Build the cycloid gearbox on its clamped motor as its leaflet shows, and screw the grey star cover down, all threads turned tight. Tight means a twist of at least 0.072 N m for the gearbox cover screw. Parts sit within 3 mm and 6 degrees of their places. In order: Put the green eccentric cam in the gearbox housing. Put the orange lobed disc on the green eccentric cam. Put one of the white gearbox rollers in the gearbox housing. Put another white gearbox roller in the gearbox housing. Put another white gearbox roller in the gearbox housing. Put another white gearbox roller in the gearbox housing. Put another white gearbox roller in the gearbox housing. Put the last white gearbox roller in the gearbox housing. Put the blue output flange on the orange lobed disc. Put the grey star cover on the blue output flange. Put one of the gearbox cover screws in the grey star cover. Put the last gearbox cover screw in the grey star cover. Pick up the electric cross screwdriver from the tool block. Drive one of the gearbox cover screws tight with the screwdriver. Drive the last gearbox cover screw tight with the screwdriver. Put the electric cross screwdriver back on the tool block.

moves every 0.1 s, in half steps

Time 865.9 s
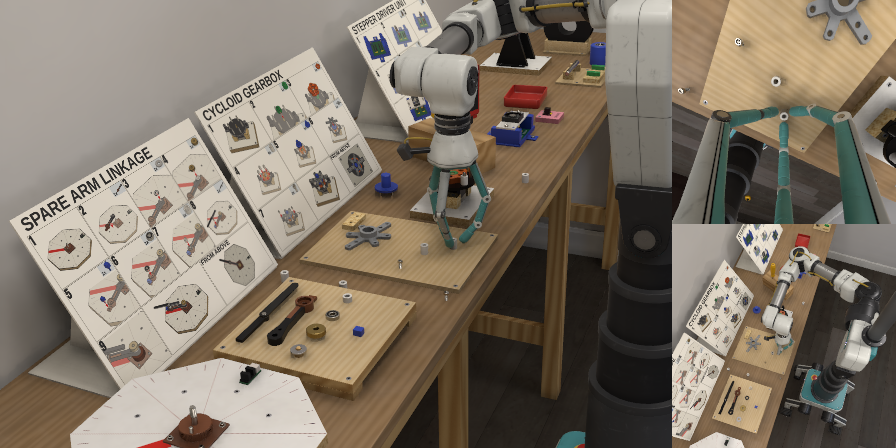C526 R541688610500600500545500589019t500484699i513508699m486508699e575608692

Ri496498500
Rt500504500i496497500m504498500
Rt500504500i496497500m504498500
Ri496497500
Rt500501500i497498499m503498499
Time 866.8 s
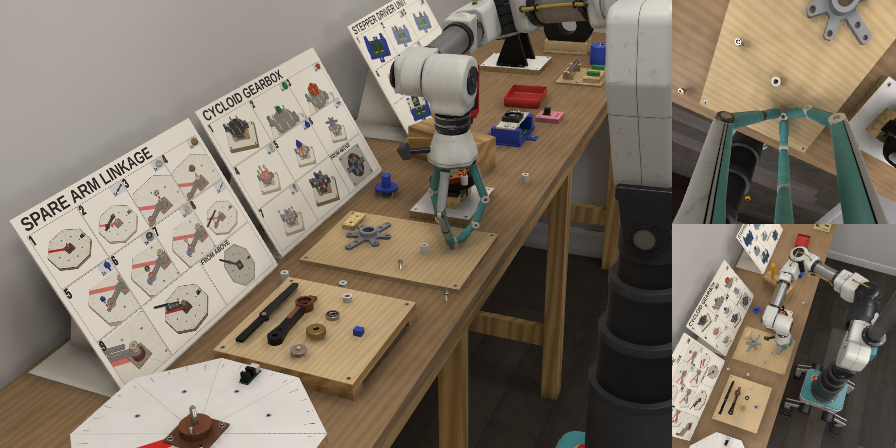C526 R541688610500600500545500589009t500488699i509505699m490505699e575608692

Rm509495497
hold
hold
R500476498
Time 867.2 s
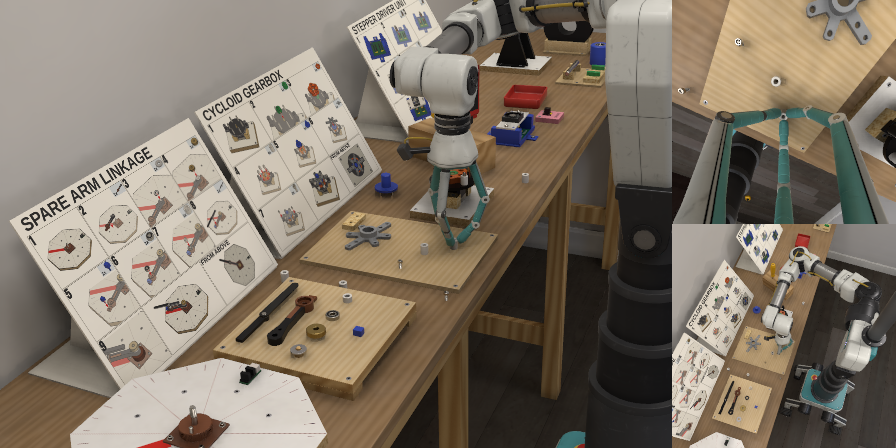C526 R541688610500600500545500589009t500489699i509505699m490506699e575608692

R500450502
R499422518
R497406540e531440533
R494404574
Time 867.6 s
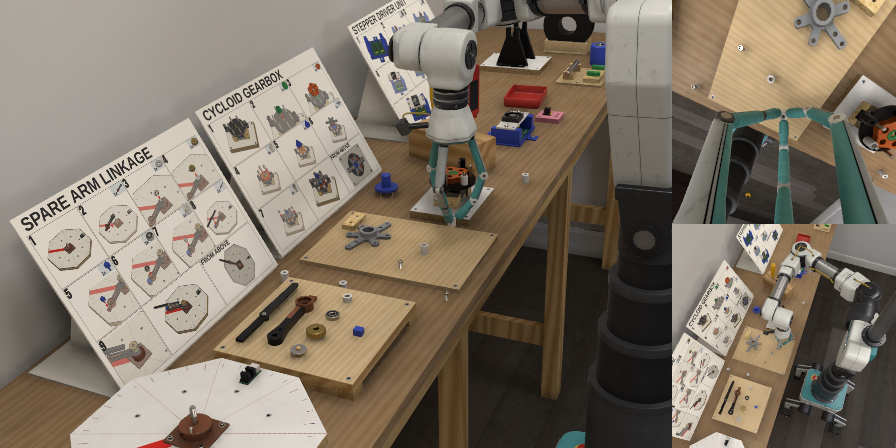C526 R541676615500600500545500589009t500489699i509505699m490506699e577602694

R492410604
R492428630
R491446642
R491466640
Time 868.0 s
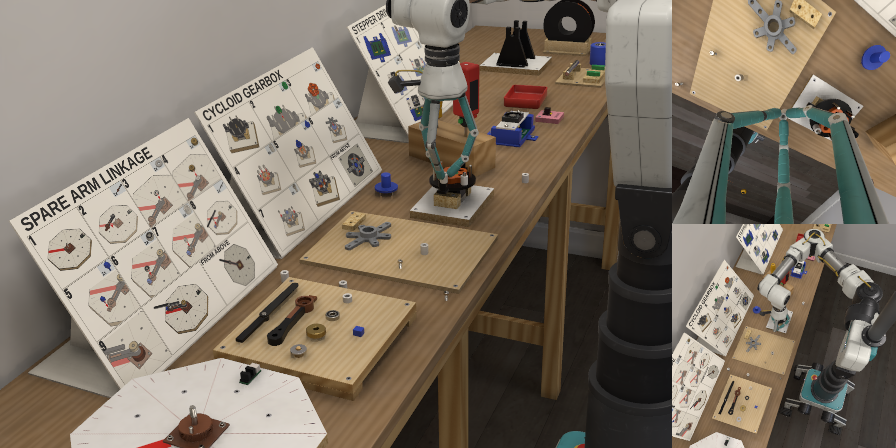C526 R539665636500600499545501589009t500489699i509505699m490505699e592594704

R489482632
R491496612
R493508592
R495518562
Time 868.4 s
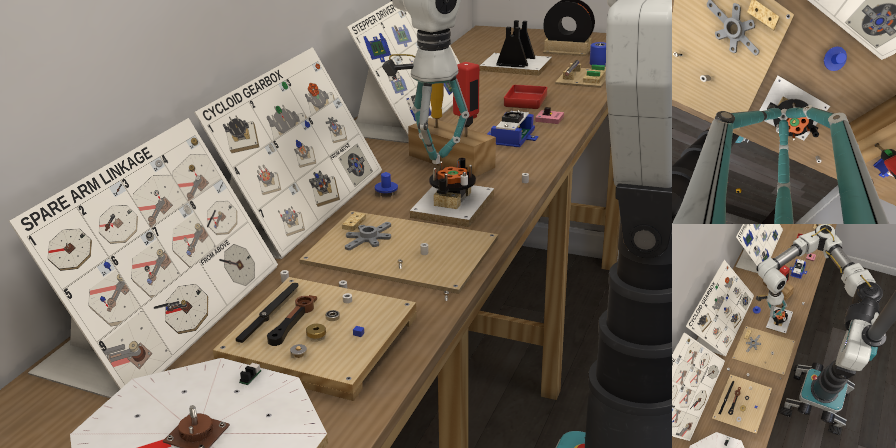C526 R538664654500600499545501589009t500489699i509505699m490505699e606593709

R499522536
R501518514502498500500
R500510504
hold
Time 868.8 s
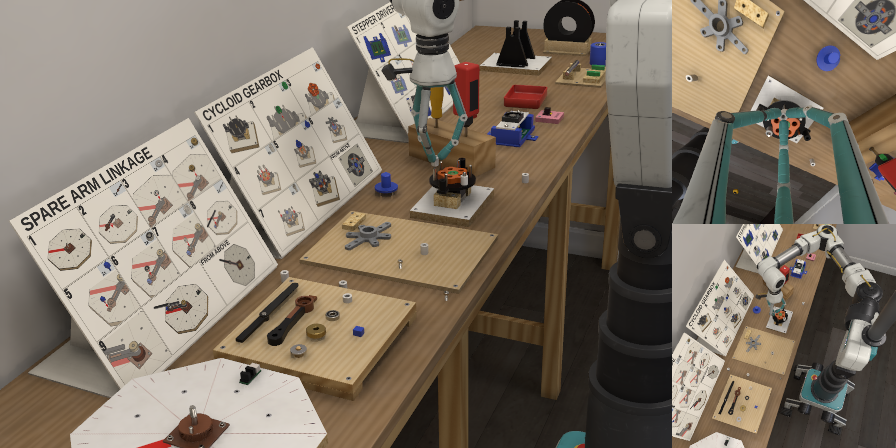C526 R538667657500600500545500589009t500489699i509505699m490505699e609594710

R500500498502500500500
hold
hold
hold
R500500498
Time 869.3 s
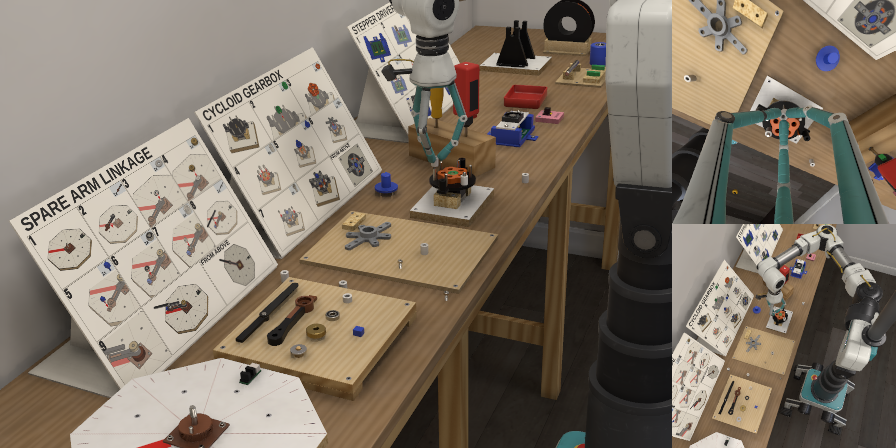C526 R538668658500600500545500589009t500489699i509505699m490505699e609594710

R498504500
R498508500
R498510500e504500500
R498510498e504502500
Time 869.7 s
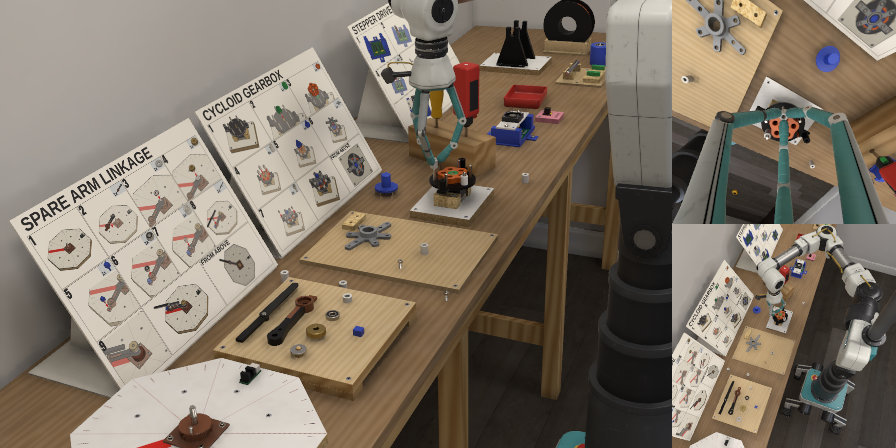C526 R537669658500600500545500589009t500489699i509505699m490506699e609595710

R500512498e504500500
R500514496
R500496498i491495497m508493497
R500488498
